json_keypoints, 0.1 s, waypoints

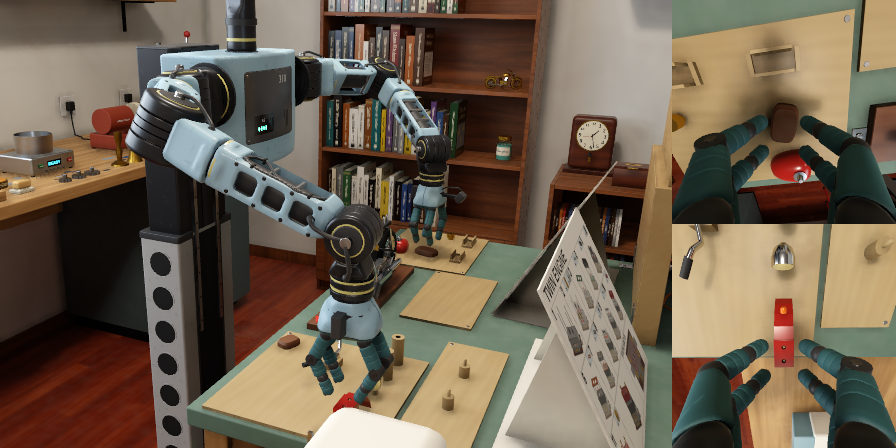R 493 -474 883, -1 0 -100, 100 0 -1, 30, tips 19 -24 131, 19 23 131, -19 23 131, -19 -23 131. L 378 309 855, 0 0 -100, -14 -99 0, 32, tips 19 24 131, 19 -24 131, -19 -25 131, -19 25 131. Base. Camera 803 -1242 1370, -38 88 -29, 91 40 2
{"right": {"points": [493.6, -473.6, 1003.0, 467.6, -473.6, 883.1, 518.1, -473.6, 882.8], "thumb": [19.0, -23.6, 131.2], "index": [18.6, 23.1, 131.1], "middle": [-18.6, 23.4, 130.7], "ring": [-18.6, -23.1, 131.4]}, "left": {"points": [378.7, 308.4, 974.7, 374.4, 282.6, 854.7, 382.0, 334.5, 854.7], "thumb": [18.6, 24.3, 131.3], "index": [18.6, -24.4, 131.2], "middle": [-18.6, -24.7, 131.1], "ring": [-18.6, 25.0, 130.8]}, "base": [0.0, 0.0, 0.000]}

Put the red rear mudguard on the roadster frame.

{"right": {"points": [492.6, -473.4, 985.5, 467.1, -473.8, 865.5, 517.9, -473.3, 865.5], "thumb": [19.1, -23.8, 131.2], "index": [18.6, 23.4, 131.1], "middle": [-18.6, 23.8, 130.7], "ring": [-18.6, -23.1, 131.3]}, "left": {"points": [378.5, 308.4, 975.1, 374.2, 282.4, 855.1, 381.8, 334.6, 855.1], "thumb": [18.6, 24.5, 131.3], "index": [18.6, -24.4, 131.6], "middle": [-18.6, -25.0, 130.5], "ring": [-18.6, 26.1, 131.1]}, "base": [0.1, -0.1, 0.000]}
